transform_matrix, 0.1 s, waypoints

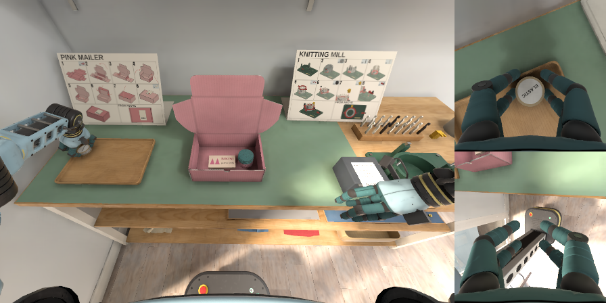R 288 -300 950, 7 53 -85, 5 -85 -53, 30, tips 19 -23 131, 19 23 131, -19 23 131, -19 -23 131. L 590 599 831, 20 46 -87, 91 -41 0, 30, tips 19 23 131, 19 -23 131, -19 -28 132, -19 28 132. Base. Head 0 51. Camera 128 0 1372, 63 0 -78, 0 -100 0
right matrix: 0.996 0.049 0.074 0.288 0.003 -0.849 0.529 -0.300 0.089 -0.526 -0.846 0.950; gripper: 0.030; thumb: 0.019 -0.023 0.131; index: 0.019 0.023 0.131; middle: -0.019 0.023 0.131; ring: -0.019 -0.023 0.131
left matrix: 0.357 0.912 0.204 0.590 0.790 -0.411 0.455 0.599 0.499 -0.002 -0.867 0.831; gripper: 0.030; thumb: 0.019 0.023 0.131; index: 0.019 -0.023 0.131; middle: -0.019 -0.028 0.132; ring: -0.019 0.028 0.132
base: 0.000 0.000 0.000
head: 0.001 0.889

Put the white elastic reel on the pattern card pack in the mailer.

right matrix: 0.995 0.053 0.081 0.288 0.003 -0.855 0.518 -0.300 0.097 -0.515 -0.852 0.950; index: 0.019 0.024 0.131; ring: -0.019 -0.022 0.131
left matrix: 0.355 0.912 0.205 0.590 0.790 -0.410 0.456 0.600 0.500 0.000 -0.866 0.860; middle: -0.019 -0.013 0.129; ring: -0.019 0.015 0.130
